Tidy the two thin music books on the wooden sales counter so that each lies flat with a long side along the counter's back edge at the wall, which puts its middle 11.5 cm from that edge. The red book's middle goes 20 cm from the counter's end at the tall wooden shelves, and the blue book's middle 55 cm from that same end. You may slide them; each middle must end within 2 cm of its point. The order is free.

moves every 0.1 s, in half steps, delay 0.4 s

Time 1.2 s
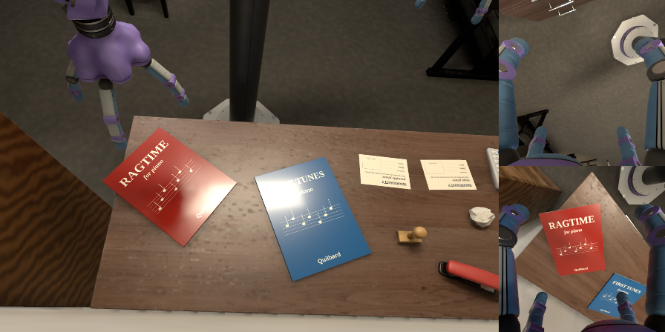C564 R445633353500600500600500497195t500390679i609500679m500609679r391500679 L652633453500600500410500457195t500610679i610500679m500390679r390500679

hold
R506508499500498496500
R515518495502494490500
R536538488502488477500
R560558483502482462500
R575566481499480450500
R580562478497482446500
R583552479494486445500
R581540480491490447500
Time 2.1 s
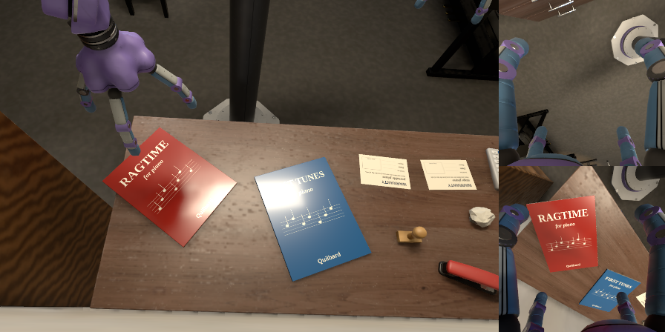C564 R451638351512599502599488504195t500390679i609500679m500609679r391500679 L652633453500600500410500457195t500610679i610500679m500390679r390500679

R578530477486494447500
R576522474484498448500
R573514473485504449500
R562504471486508456500
R551498472486512460500
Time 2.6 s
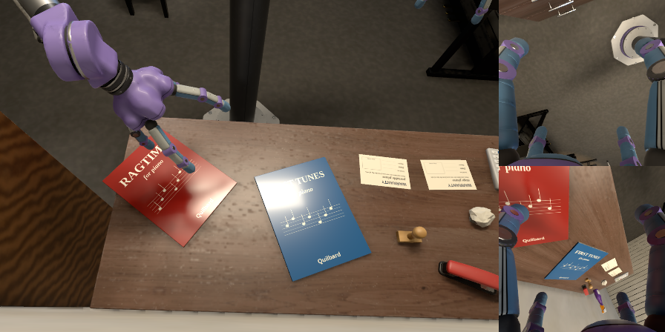C564 R473652347555583503582445518195t500390679i609500679m500609679r391500679 L652633453500600500410500457195t500610679i610500679m500390679r390500679

R545496473487512462500
R540492468486516460500
R538486463485522458500
R534480460486528456500
R529470458491532453500
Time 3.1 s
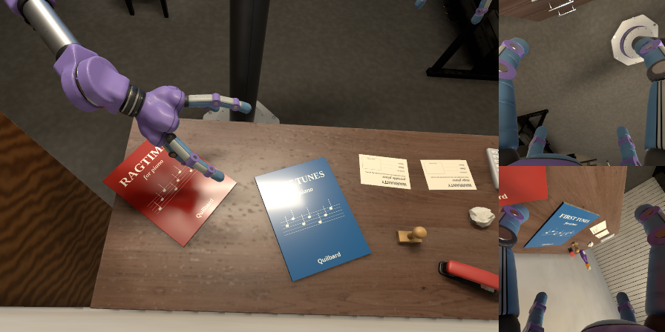C564 R489653341582557493557421524195t500390679i609500679m500609679r391500679 L652633453500600500410500457195t500610679i610500679m500390679r390500679

R518464454495534452500
R507470448499540454500
R495482443503548459500
R486508441503556472500
R480536443499562489500
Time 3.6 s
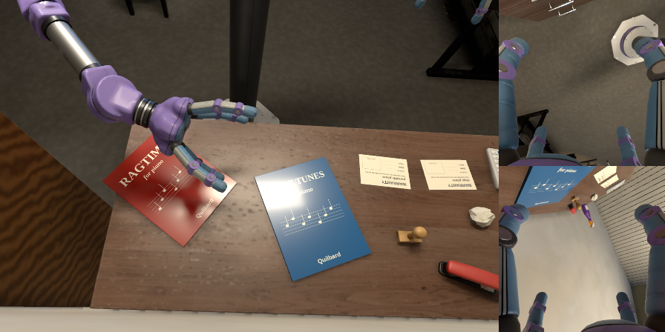C564 R499646330593518468526406523195t500390679i610500679m500609679r391500679 L652633453500600500410500457195t500610679i610500679m500390679r390500679

R475540452500564500500
R471526461503564501500
R479522474513552499500
R497534495526534494500
R510544507533522491500
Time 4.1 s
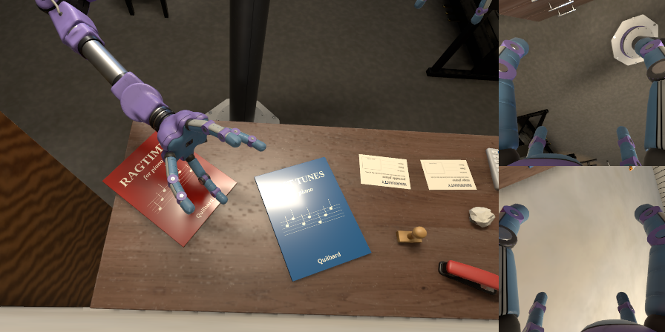C564 R496645315574497433511402516195t500390679i610500679m500609679r390500679 L652633453500600500410500457195t500610679i610500679m500390679r390500679

R522548514539516493500
R538548524544512499500
R554548535547508507500
R564538538545500512500
R573528539541492516500
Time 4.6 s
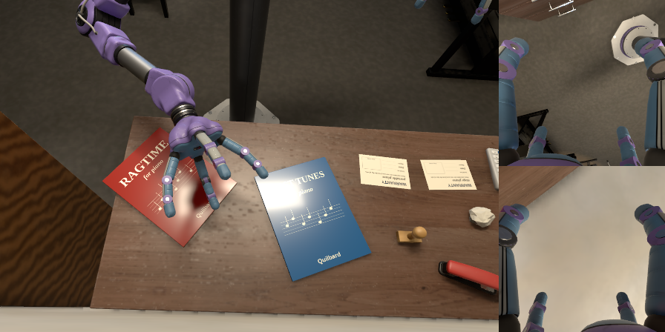C564 R492655309543509410513401496195t500390679i610500679m500609679r390500679 L652633453500600500410500457195t500610679i610500679m500390679r390500679

R577522533541484521500
R583518523538480524500
R588514514537478527500
R593520505538476529500
R595530496537478531500
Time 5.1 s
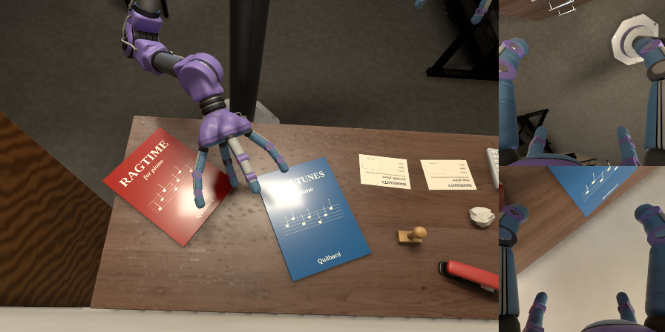C564 R508668320538549421521413456195t500390679i610500679m500610679r390500679 L652633453500600500410500457195t500610679i610500679m500390679r390500679

R598538492538480533500
R600544502537480538500
R600548511536480539500
R593548521532482540500
R584544529528484540500
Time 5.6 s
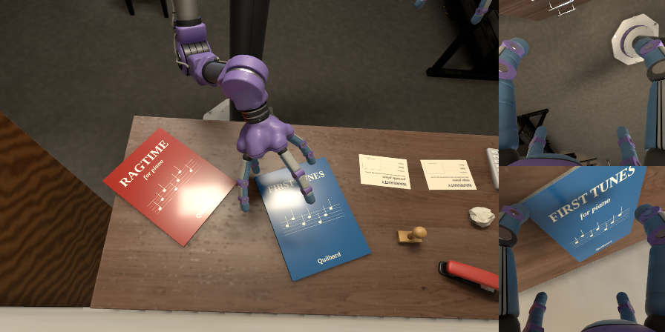C564 R532676323534580451551440439195t500390679i610500679m500610679r390500679 L652633453500600500410501457195t500610679i610500679m500390679r390500679

R563532530520488533500
R537520523512492521500
R517510512
R506502504501500502500
hold
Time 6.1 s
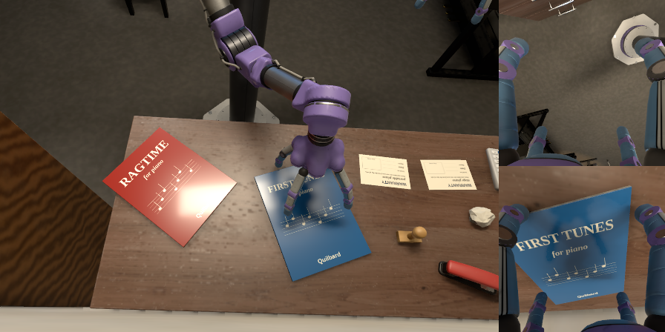C564 R553688328511597479575478438195t500390679i610500679m500610679r390500679 L652633453500600500410501457195t500610679i610500679m500390679r390500679

hold
hold
R497506499
R497510499
R498512501
R498512501
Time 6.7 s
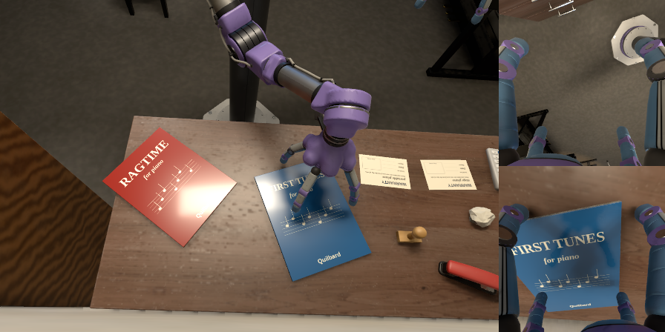C564 R558690332502599484579489439195t500390679i610500679m500610679r390500679 L652633453500600500410500457195t500610679i610500679m500390679r390500679

R497512499
R497510499
R498510501
R498512501
R498512501
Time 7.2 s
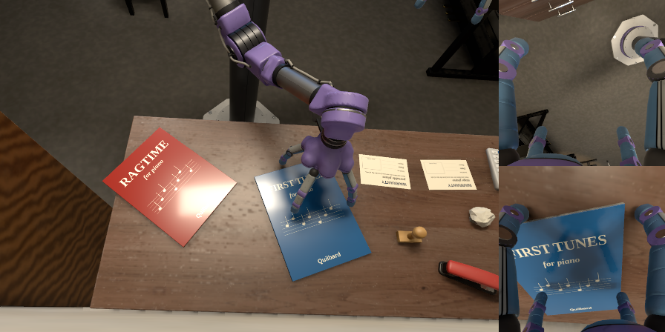C564 R558692332502599485579489439195t500390679i610500679m500610679r390500679 L652633453500600500410500457195t500610679i610500679m500390679r390500679

R500512500
R500500500
hold
hold
hold
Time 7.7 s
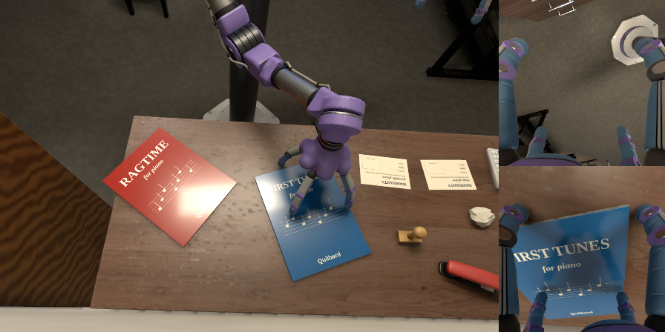C564 R557695332502599485579489439195t500390679i610500679m500610679r390500679 L652633453500600500410500457195t500610679i610500679m500390679r390500679

hold
hold
R499500498
R494500487
R486498475
R479498479497496499500
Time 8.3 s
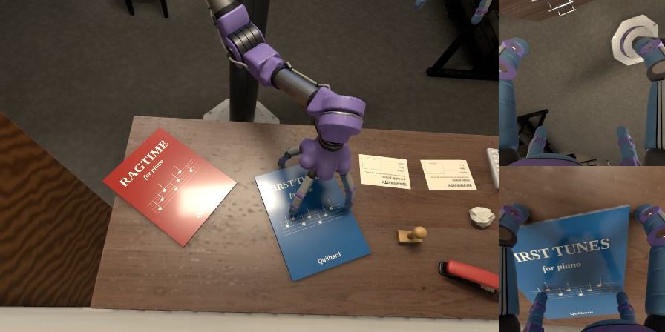C564 R557695332502599485579489439195t500390679i610500679m500610679r390500679 L652633453500600500410500457195t500610679i610500679m500390679r390500679

R473496490494488501500
R457494493490480498500
R442492489488474497500
R435492484486470498500
R435490479488470497500i498499501
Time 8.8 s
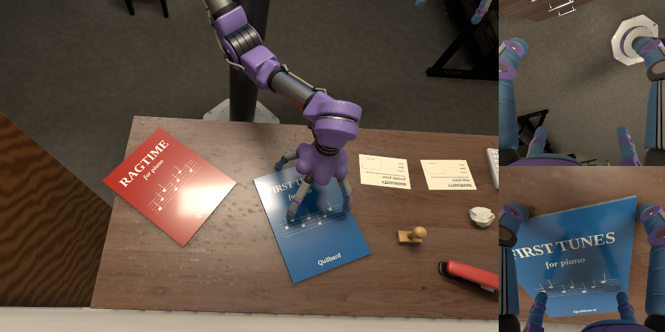C564 R554695328503599484580488441195t500390679i611501679m500610679r390500679 L652633453500600500410500457195t500610679i610500679m500390679r390500679

R437492474487470495500
R436492472489470494500i498498501
R439492469489470494500
R439494464490470493500
R442494461490468493500
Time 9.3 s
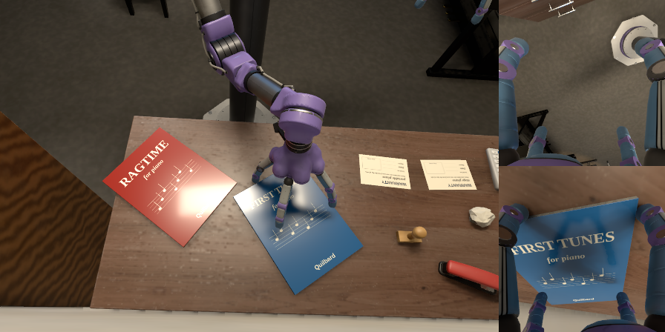C564 R539693323511596474591480464195t500390679i611501679m500610679r390500679 L652633453500600500410500457195t500610679i610500679m500390679r390500679

R443494458490468493500
R446494455492470493500
R450494450492470493500
R469494448494468492500
R493494446494468492500
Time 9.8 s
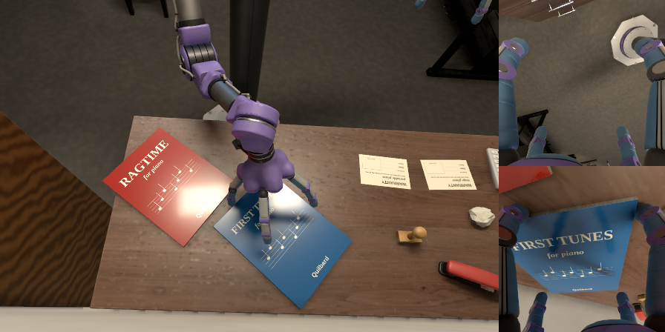C564 R524690314524592470596473494195t500390679i610500679m500610679r390500679 L652633453500600500410500457195t500610679i610500679m500390679r390500679

R512496446494468492500i496499501
R524496447492468493500t500502501i495499501
R529496449492468493500
R536498450495470494500t500503501
R543498451495474494500i496499501
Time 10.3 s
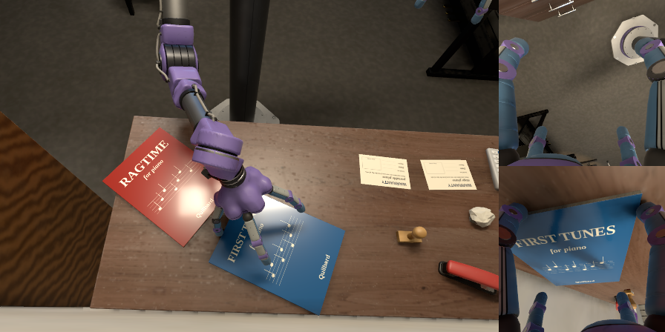C564 R517689302537589474592467520195t500389678i612500678m500610679r390500679 L652633453500600500410500457195t500610679i610500679m500390679r390500679

R551498454495478494500i496499502
R551498463496482495500t500503501
R541498470496488497500t500502501
R528500480496492497500t500499500
R515500489i499500501
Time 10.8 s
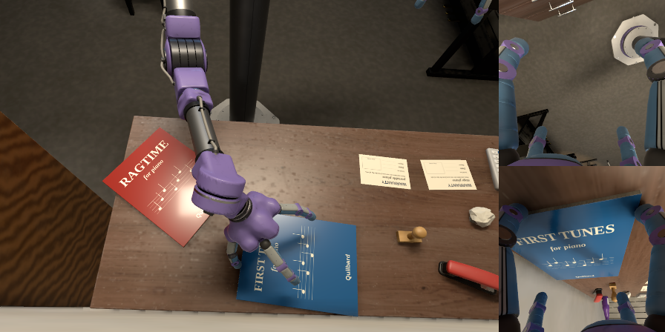C564 R527688288550585484580463548195t500389679i609500678m500610679r390500679 L652633453500600500410500457195t500610679i610500679m500390679r390500679

R508500494
R505502497t500501500
Ri495499502
hold
Rt500502501i494498502
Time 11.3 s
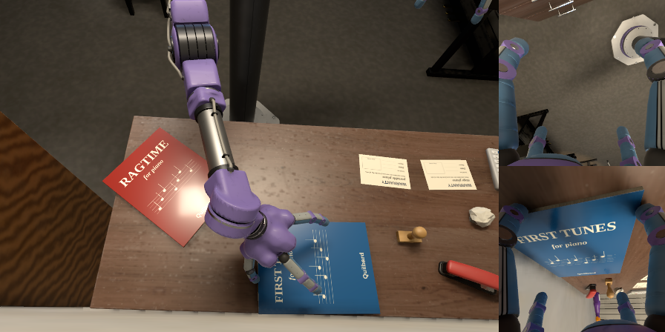C564 R535687283552584488574462555195t500389679i611500678m500610679r390500679 L652633453500600500410500457195t500610679i610500679m500390679r390500679

R499494503500500500500
R495482509503504501500t500503501i493498502
R481480522505510502500t500502500i496499501
R465486538511514504500t500500499i502501499
R454490548513518505500t500499500i504501499
R448492553514520507500i504501499
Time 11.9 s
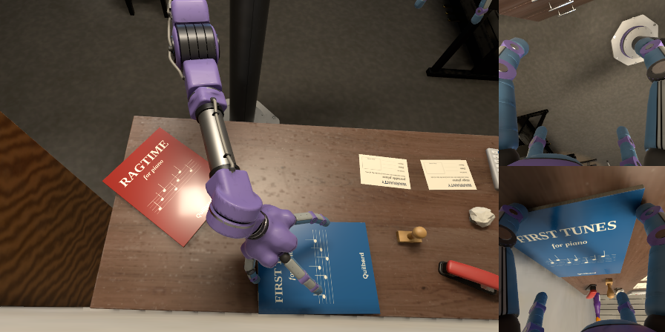C564 R535687283552584488574462555195t500389678i611500679m500610679r390500679 L652633453500600500410500457195t500610679i610500679m500390679r390500679

R436494561513524509500
R422494565513528509500
R409496571511534510500
R401498572512536512500
R397498577510538513500
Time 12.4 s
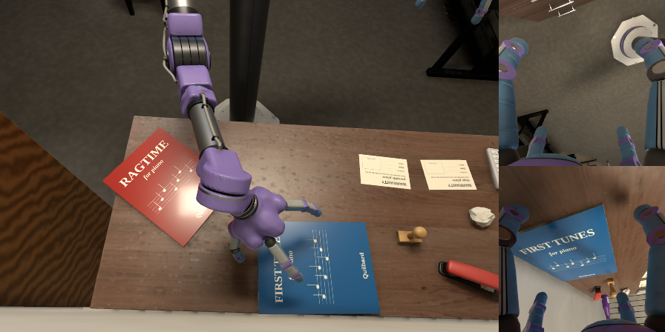C564 R527683291547587488582461543195t500391679i609500679m500610679r390500679 L652633453500600500410500457195t500610679i610500679m500390679r390500679

R397498577510540511500
R398502579510542511500
R398504580510542511500
R400508580511542510500
R404512578513542509500
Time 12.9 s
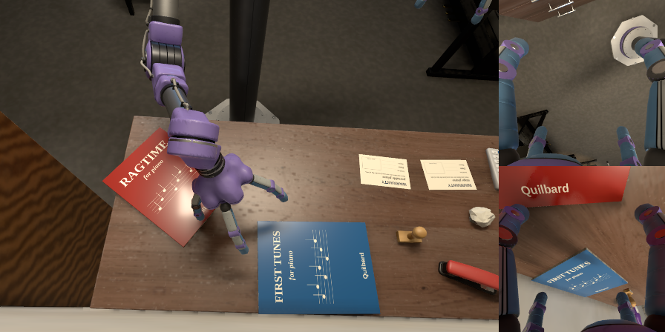C564 R502681311533593482594468509195t500391679i610500679m500610679r390500679 L652633453500600500410500457195t500610679i610500679m500390679r390500679

R411516570512540508500
R421518559512536508500
R427518552511534506500
R431520541511530506500
R432522534509528505500
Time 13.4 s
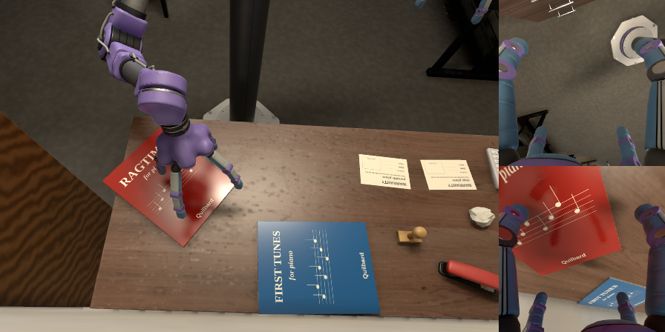C564 R475683331516596478593478469195t500391679i610500679m500610679r390500679 L652633453500600500410499457195t500610679i610500679m500390679r390500679

R438522524507524506500
R451518514504516505500
R468512506504510503500
R483506501
hold
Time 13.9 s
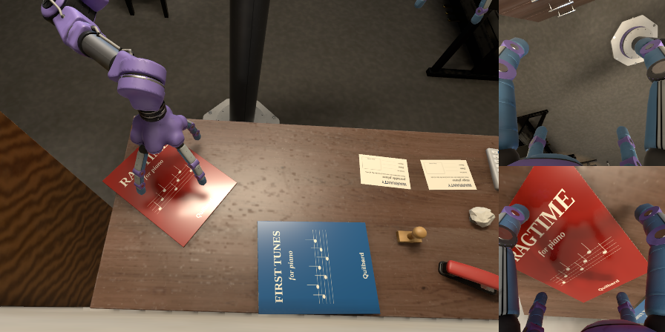C564 R455688343505598483580486441195t500391679i610500679m500610679r390500679 L652633453500600500410500457195t500610679i610500679m500390679r390500679

R500500500500500500500
hold
R500504500
R502520499
R502530495
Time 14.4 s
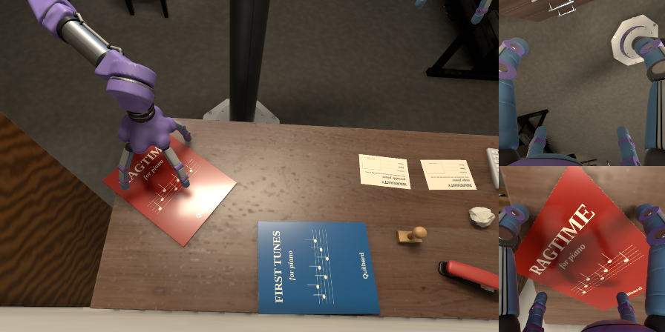C564 R448691345501599485575489434195t500391679i610500679m500610679r390500679 L652633453500600500410500457195t500610679i610500679m500390679r390500679

R503520483
R502506475
R501500469498496501500
R496500462496490500500
R492498444494484501500
R490496427493480499500t500501500
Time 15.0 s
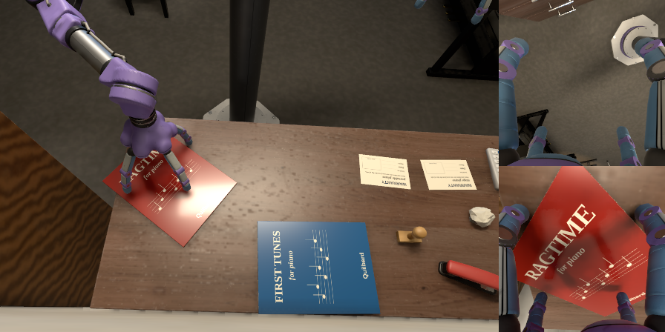C564 R448695344501599485575489434195t500391679i610500679m500610679r390500679 L652633453500600500410500457195t500610679i610500679m500390679r390500679

R495494418493478499500i498500500
R498494419491478500500
R500496420491478500500i498501500
R502498420493478499500i498501501
R507498420494478501500
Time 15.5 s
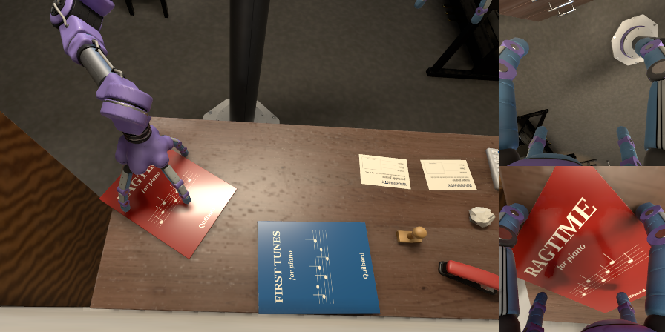C564 R447695331504598482581487443195t500390679i611500679m500610679r390500679 L652633453500600500410500457195t500610679i610500679m500390679r390500679

R511498420494478501500i497500501
R513498419494478501500
R516498420494480501500
R518498421494480501500t500502501
R521498426494480501500i498499501
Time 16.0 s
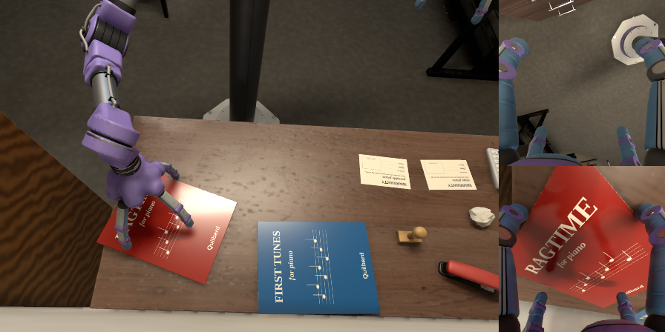C564 R447694311509598480590484460195t500390679i611500678m500610679r390500679 L652633453500600500410500457195t500610679i610500679m500390679r390500679

R520500438496484500500
R517500452496488500500
R512500468496492502500
R507500481496496502500
R502500490i497499502
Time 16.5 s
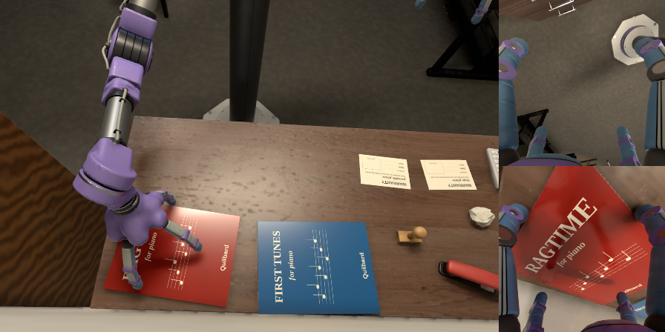C564 R452693291514597480596482480195t500390679i610501678m500610679r390500679 L652633453500600500410500457195t500610679i610500679m500390679r390500679

hold
hold
R500486500t500501500i495500502
R499464503500500500500i494500502
R492430512
